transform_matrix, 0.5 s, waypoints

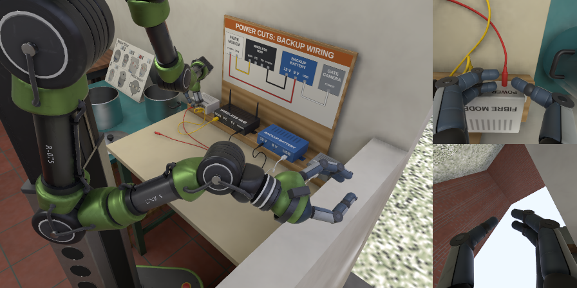R 532 -201 458, 93 35 -8, -26 81 53, 22, tips 0 -20 146, 12 19 147, -12 19 147. L 128 741 68, -5 -4 -100, -70 71 0, 19, tips 0 18 130, 12 -17 130, -12 -19 131. Base. Camera 310 -620 865, -3 79 -61, 100 5 2
right matrix: -0.248 -0.264 0.932 0.532 0.470 0.808 0.354 -0.201 -0.847 0.526 -0.076 0.458; gripper: 0.022; thumb: 0.000 -0.020 0.146; index: 0.012 0.019 0.147; middle: -0.012 0.019 0.147
left matrix: -0.713 -0.699 -0.049 0.128 -0.698 0.715 -0.045 0.741 0.067 0.002 -0.998 0.068; gripper: 0.019; thumb: 0.000 0.018 0.130; index: 0.012 -0.017 0.130; middle: -0.012 -0.019 0.131
base: 0.000 0.000 0.000

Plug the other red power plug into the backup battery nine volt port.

right matrix: -0.247 -0.265 0.932 0.531 0.470 0.808 0.354 -0.201 -0.847 0.526 -0.075 0.459; thumb: 0.000 -0.021 0.146; index: 0.012 0.018 0.146; middle: -0.012 0.017 0.146
left matrix: -0.711 -0.702 -0.050 0.117 -0.700 0.712 -0.049 0.729 0.070 0.000 -0.998 0.107; gripper: 0.018; thumb: 0.000 0.019 0.130; index: 0.012 -0.018 0.131; middle: -0.012 -0.017 0.130
base: 0.000 0.000 -0.001
